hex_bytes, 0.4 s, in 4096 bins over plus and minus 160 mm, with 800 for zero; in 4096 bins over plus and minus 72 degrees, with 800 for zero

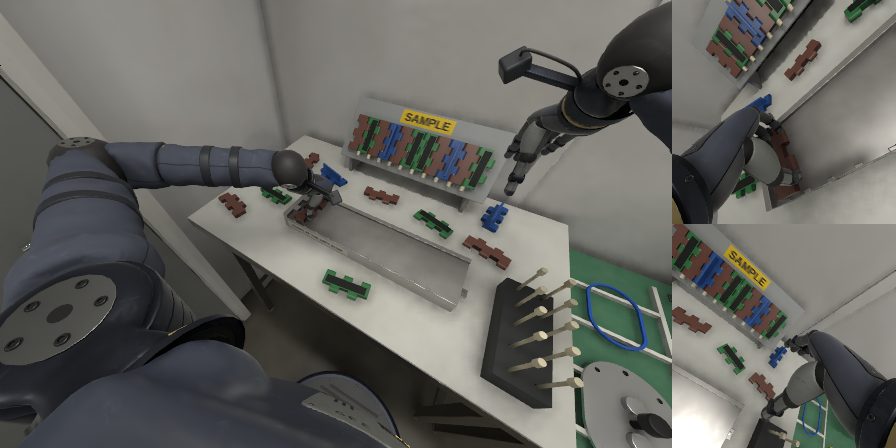R 319 249 340, 0 100 0, 48 0 88, 96, tips 15 -12 123, 21 106 124, 4 106 125, -13 107 122, -28 104 102. L -50 466 453, -14 99 4, -54 -4 -84, 42, tips 16 -7 125, 15 -81 125, 6 -45 63, -10 -42 56, -22 -42 51. Base. Head 29 50. Camera 522, 0 76 65, 100 0 0

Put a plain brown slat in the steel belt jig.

8008008008008008000008008008008008008008008008008008008008008008007A581181C83C8067F9B988008008007FA7F080A8008008008008008008008008007FC800800800800
